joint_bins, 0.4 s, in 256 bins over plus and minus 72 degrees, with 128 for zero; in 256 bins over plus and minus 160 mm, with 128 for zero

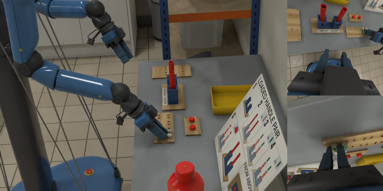R joints 6 -13 87 5 -38 -9, 466 -244 27, 60 -1 -80, 1 100 0, 17. L joints -32 -29 127 0 -63 19, 339 55 179, 49 -30 -82, -27 -94 19, 36. Torso joints 785. Base. Camera 509 -1600 1075, -6 84 -54, 100 2 -8

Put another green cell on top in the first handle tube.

128 128 128 128 128 128 0 128 128 128 128 128 128 98 128 128 128 128
